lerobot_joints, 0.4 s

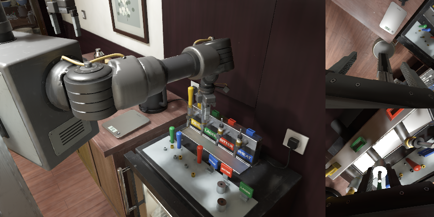R joints 89 27 -111 64 -71 8 -3, 626 -316 172, 0 0 -100, -76 -66 0, 32. L joints 170 15 -144 122 -32 54 -172, 384 186 560, 0 0 -100, 0 -100 0, 110. Torso joints 940. Base. Camera -228 -616 766, 72 45 -53, 50 -86 -4
{"right_j1.pos": 89.1, "right_j2.pos": 27.4, "right_j3.pos": -110.6, "right_j4.pos": 63.6, "right_j5.pos": -70.6, "right_j6.pos": 8.5, "right_j7.pos": -3.1, "right_grip.pos": 29, "left_j1.pos": 169.5, "left_j2.pos": 15.0, "left_j3.pos": -144.3, "left_j4.pos": 121.6, "left_j5.pos": -32.1, "left_j6.pos": 54.1, "left_j7.pos": -172.5, "left_grip.pos": 100, "t1.pos": 939.7, "forward.pos": 0.0, "left.pos": 0.0, "turn_left.pos": 0.0}

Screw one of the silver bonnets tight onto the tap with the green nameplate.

{"right_j1.pos": 88.6, "right_j2.pos": 27.2, "right_j3.pos": -109.1, "right_j4.pos": 63.1, "right_j5.pos": -71.6, "right_j6.pos": 7.6, "right_j7.pos": 38.4, "right_grip.pos": 26, "left_j1.pos": 169.5, "left_j2.pos": 15.1, "left_j3.pos": -144.4, "left_j4.pos": 121.6, "left_j5.pos": -32.1, "left_j6.pos": 54.0, "left_j7.pos": -172.7, "left_grip.pos": 100, "t1.pos": 939.6, "forward.pos": 0.0, "left.pos": 0.0, "turn_left.pos": 0.0}
